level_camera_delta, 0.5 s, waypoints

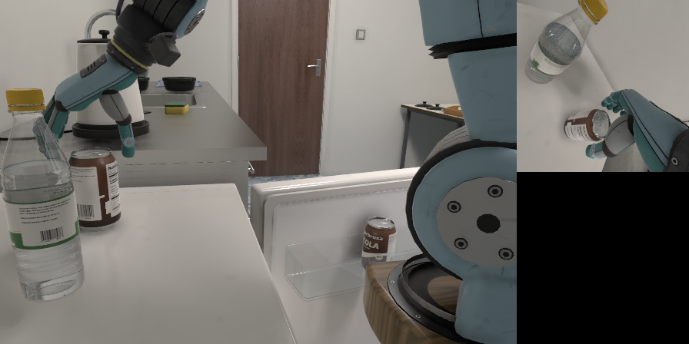R -237 136 547, -11 96 25, -91 0 -41, 82, tips 15 -1 124, 21 95 125, 4 96 125, -13 96 121, -27 90 109. Camera 1100, 0 28 96, 100 -1 0

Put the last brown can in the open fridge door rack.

R501529500500500500464t500511500i500490500m500486500r500482500l499489500
